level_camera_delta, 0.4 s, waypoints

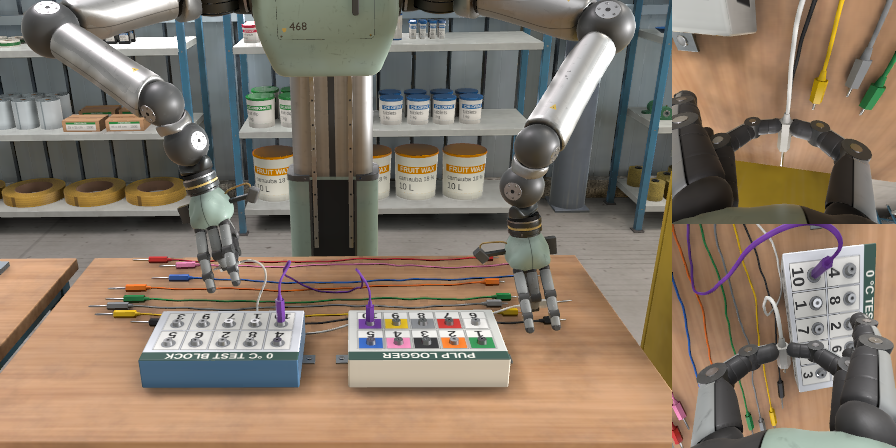R -196 535 1110, 29 95 -12, -8 -10 -99, 7, tips 0 -15 129, 23 80 145, 0 10 131, -23 80 145. L 350 631 1113, 13 99 -10, 3 9 100, 7, tips 0 15 129, 23 -96 135, 0 -10 131, -23 -91 138. Base. Camera 671, -1 38 92, 100 2 0

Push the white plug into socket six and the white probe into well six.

R599477505498500475493t500511493i500500500m500482488r500500500 L506490519500500500493t500490495i500509506m500516490r500509505 B500500500
